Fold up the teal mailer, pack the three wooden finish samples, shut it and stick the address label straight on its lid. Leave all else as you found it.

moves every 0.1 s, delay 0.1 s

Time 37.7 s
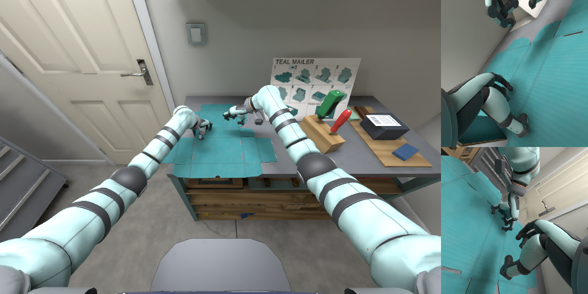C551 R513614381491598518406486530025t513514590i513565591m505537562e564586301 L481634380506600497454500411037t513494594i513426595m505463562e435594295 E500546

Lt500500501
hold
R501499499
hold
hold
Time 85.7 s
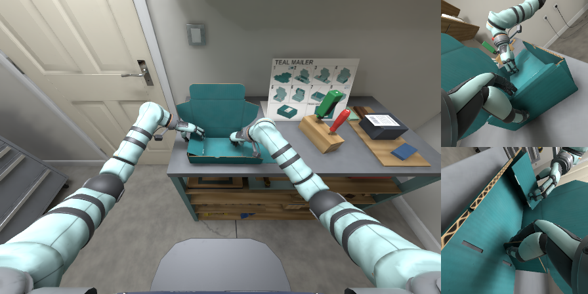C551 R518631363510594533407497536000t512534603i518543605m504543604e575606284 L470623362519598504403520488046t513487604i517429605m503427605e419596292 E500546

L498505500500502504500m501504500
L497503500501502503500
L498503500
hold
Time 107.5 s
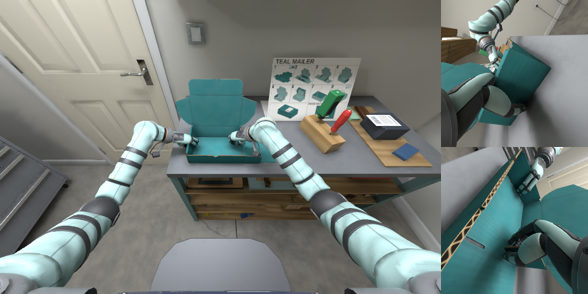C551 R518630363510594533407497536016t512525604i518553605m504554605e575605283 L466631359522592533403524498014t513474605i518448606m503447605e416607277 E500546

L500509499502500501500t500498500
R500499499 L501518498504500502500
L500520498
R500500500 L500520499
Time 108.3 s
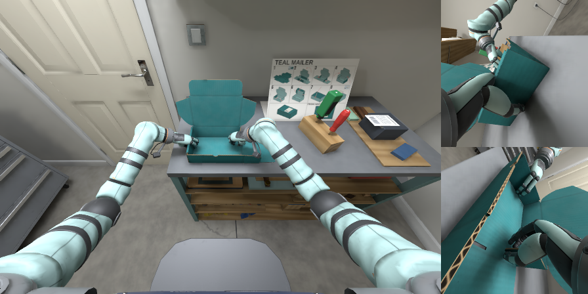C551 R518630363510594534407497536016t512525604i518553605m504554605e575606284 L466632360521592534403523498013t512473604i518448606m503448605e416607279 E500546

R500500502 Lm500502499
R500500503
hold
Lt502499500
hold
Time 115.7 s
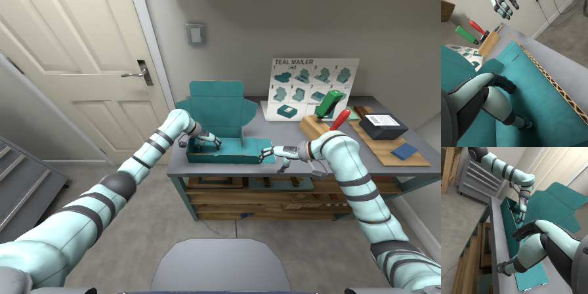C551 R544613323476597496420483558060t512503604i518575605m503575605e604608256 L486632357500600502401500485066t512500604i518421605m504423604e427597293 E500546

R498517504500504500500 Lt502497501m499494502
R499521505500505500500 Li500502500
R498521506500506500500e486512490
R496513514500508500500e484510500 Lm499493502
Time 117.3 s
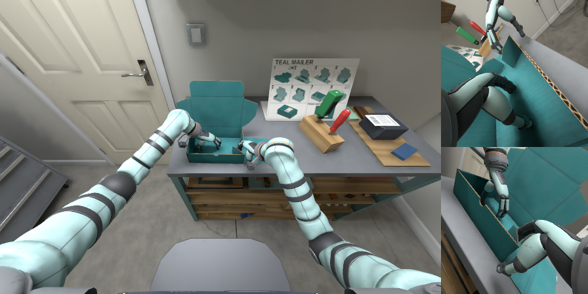C551 R521624339479598507470487595060t512503604i517576605m503576605e572620261 L486632357501600502401501485065t512499604i518422605m504422605e427597293 E500546

R485499485497507499500e498499502 Lm499492502
R489499486497505499500i501500500e496501499 Lt503498501
R493498487497503499500e498500500
R500491497499498500500e506497506 Lm498491501
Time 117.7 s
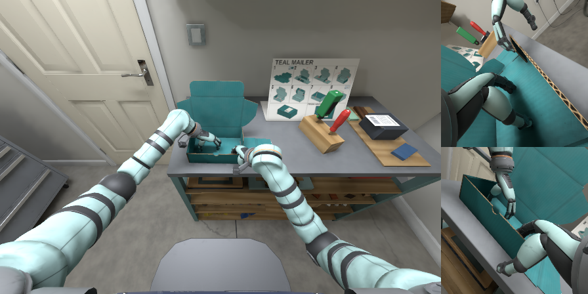C551 R514623332482598505481492598062t512503604i517579605m503576605e570620261 L486632357501600502401501485064t513499605i518422605m504422605e428597293 E500546

R508482508502493501500i501497500e518490515
R517476513504488501500i501496500e530485519 Lt503498500
R524474514504482501500i500497500e535482518
R530480518503476499500e536478517 Lt503499500
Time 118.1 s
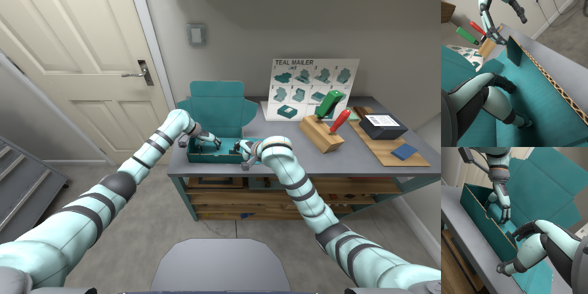C551 R519615335480598506468488594061t512503604i518576605m503576605e578616267 L486632357501600502401501485064t512499605i518422605m504422605e428597293 E500546

R533487523504471496500i499500500e535475517
R535495525505468495500e529475515
R537502526504467496500e522478515
R540510525504468497500e514482513 Lt504499500
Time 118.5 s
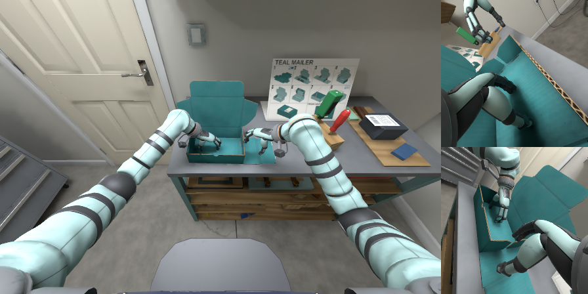C551 R533611345484599504429486569060t512503604i518575605m503576605e592606274 L486632357501600502401501485064t512499604i518422605m504422605e427597293 E500546

R543518524505469498500e507486512
R544524522505470500500e501486514
R542528520504472501500e496486518
R527519512503482500500 Lm498490501
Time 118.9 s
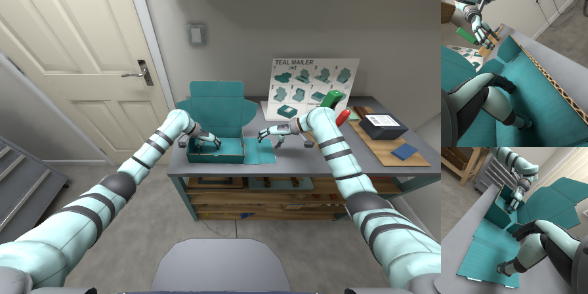C551 R552620355483599503406483529060t512503604i517575605m503576605e595599280 L486632357501600502401501485065t513499604i518422605m504422605e427597293 E500546

R509507504 Lt504499501
R501501501
hold
hold
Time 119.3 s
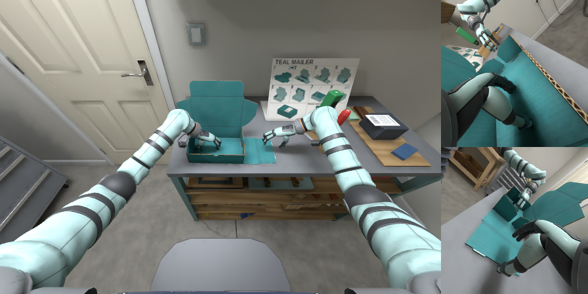C551 R557623357483598503403482518060t512503604i517575605m503576605e594596283 L486632357500600502401501486065t513499605i518422605m504422605e427597293 E500546

R499500501500500500500t501499501i500502501m500496500
Rt500495501i498507501m500482494
R500499500t500491500i496510500m501469479 Lm498489501
R500499500t500489499i496510498m501469465
Rm501480467 Lm497489501
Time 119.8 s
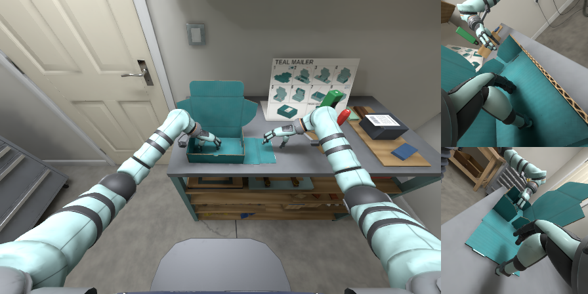C551 R557623357483598503403483518059t512497605i516583606m504556597e594596283 L486632357500600502401501486065t513499605i518422605m504422605e427597293 E500546

hold
Rm501498492
Rm500500496 Lm497488501
Rt500506501i500498500m500500498
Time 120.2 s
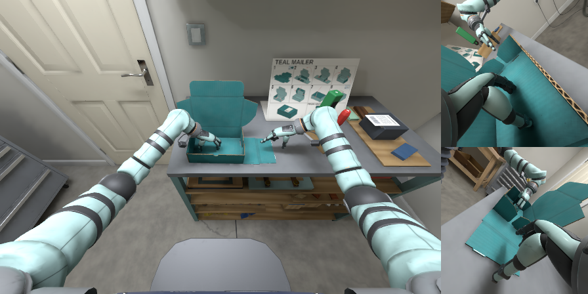C551 R557623357483598503403483518060t513490603i513589604m505537564e594596283 L486632357500600502401501486065t513499605i518422605m503422605e427597293 E500546

R500502501t500510499i499493501
R500504501t500513494i499488495
R500505501t500513488i500485488
R500505501t500510488i500489487
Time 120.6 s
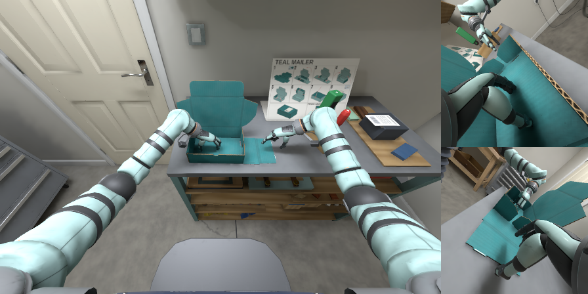C551 R557624357483598503403483518045t513500602i512580604m505537562e594597283 L486632357500600502401501486064t513499605i518422605m503422605e427597293 E500546

R500505501t500506493i501493493 Lm498488500
R500505501t500506498i501496500m500500499 Lt504500500
R500505501t500499499i500500499m501500500
R500504501t500502499i500499499m500500501
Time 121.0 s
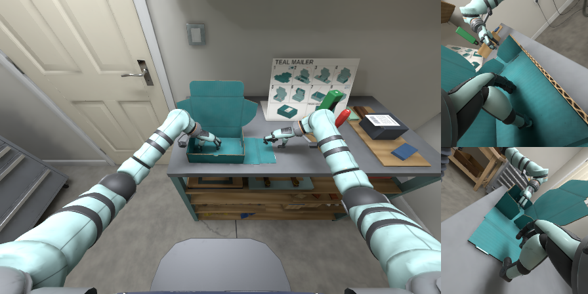C551 R557627357483598503403482518028t513511592i513567593m505537562e593597283 L486632357500600502401501486065t513499605i518422605m503422605e427597293 E500546

R500504501i500499498m500500501 Lm498488501
R500504500t500504499i501493498m500500499
R500505500t501511498i502486496m500500497
R500505501t501500500i499501501m500499500
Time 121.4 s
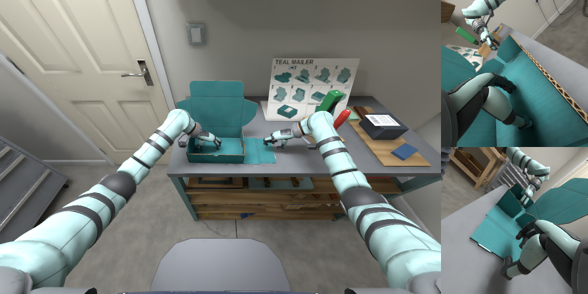C551 R557629357483598503403483518025t513513591i514565591m505537563e593598283 L486632357500600502401501485065t513499604i518422605m503421605e427597293 E500546

R500504501t500497500m500500501 Lm498489501
R499504501500501500500i499508502
hold
hold
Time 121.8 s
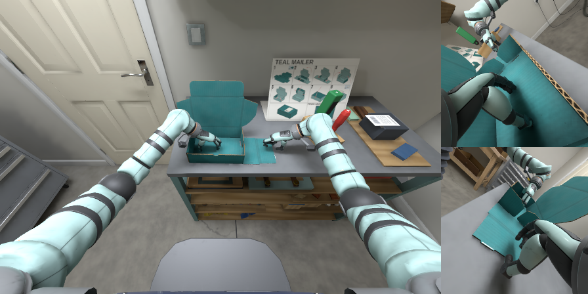C551 R557631357483598503403482519024t513514590i513565592m505536562e592599283 L486632357500600502401501485065t513499604i518422605m503421605e427597293 E500546

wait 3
R501500500
hold
Lm498490501
Lt504501500
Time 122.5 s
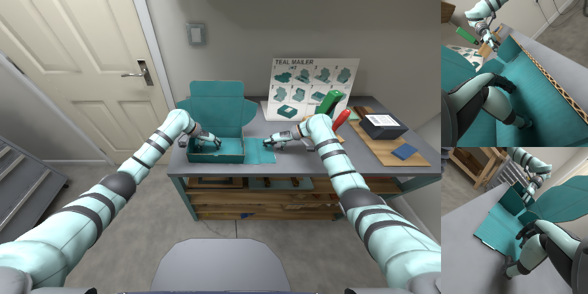C551 R557631357483598504403482519025t513513590i513566592m505537562e592599282 L486632357501600502401501485065t513499604i518422605m503421605e427597293 E500546

hold
R500501501
R499504501
R498507500 L499512499
R498509500
R498509501
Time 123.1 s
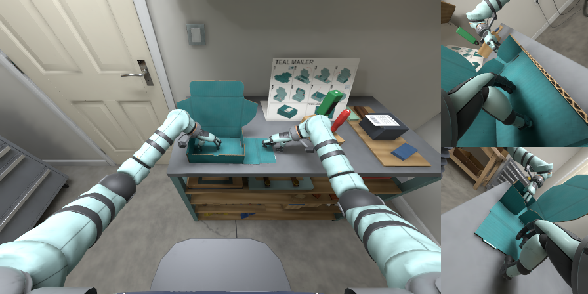C551 R557633357483598504403482519025t513513590i513566592m505537562e591600282 L486632357501600502401501485065t513500604i518422605m503422605e427597293 E500546

R497505501
R494503500
R492503501 Lt504500500
R492503501 Lm499490501
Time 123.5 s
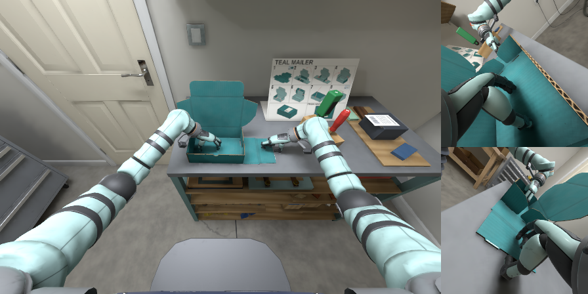C551 R555635357483599504403483519025t513513590i513566592m505537562e590600283 L486632357501600502401501485065t512500604i518422605m503422605e427597293 E500546

R494500501
R496497501t501501500 Lt504500501
R496492501 Lt504499501m499489501
R495488500
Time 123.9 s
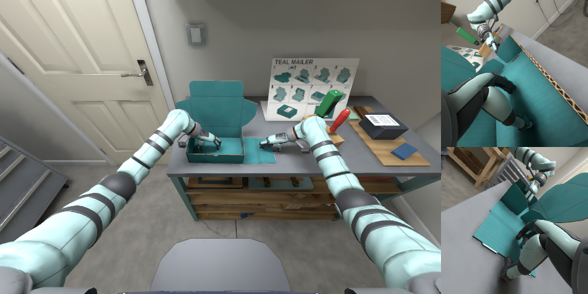C551 R554634357484599504403483519027t513512591i513566592m505537562e590600283 L486632357501600502401501485066t513501604i518422605m503423605e427597293 E500546

R493485500 Lm499488501
R491484501t502504499
R487483501 Lt504498500
R484484501t502505498
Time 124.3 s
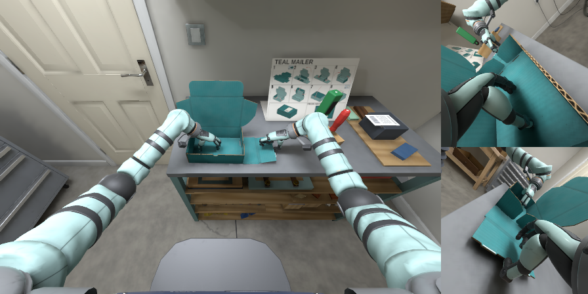C551 R552629357483599504403483519028t512510592i513566592m505537562e591599283 L486632357501600502401501485066t513501605i518422605m503423605e427597293 E500546

R481487501t502506498 Lm499487501
R479492501t503507497 Lt504497501
R483497500t503507498
R489503500499500501500t502507498
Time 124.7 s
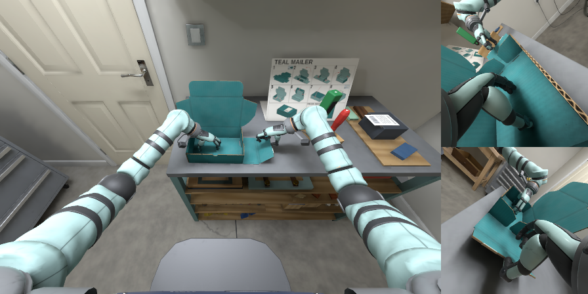C551 R547622357484599504403483519026t513512590i513566592m505537562e590597286 L485632357501600502401501485066t512501604i518422605m503423605e426597293 E500546

Rt503505499 Lt504497501m499487501
Lt504497500m500487500
Rt502501500 Lt503499500m500492500
Rt501500500 Lt501494500i500504500m500501500
